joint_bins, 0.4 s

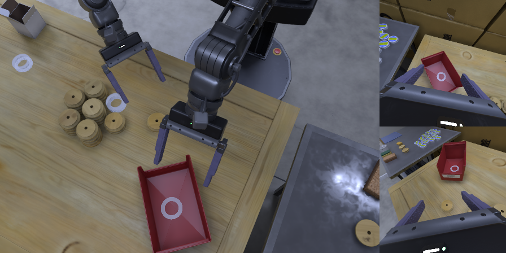R joints 30 34 27 100 15 32 -84, 615 -118 180, 35 61 -71, 87 -50 0, 110. L joints -31 53 -33 61 -4 36 15, 796 102 279, 64 2 -77, 3 -100 -1, 110. Torso joints 541. Camera 936 201 959, -32 -18 -93, -44 90 -2

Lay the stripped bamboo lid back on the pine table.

128 127 128 129 128 128 128 254 128 128 128 128 128 128 128 255 128
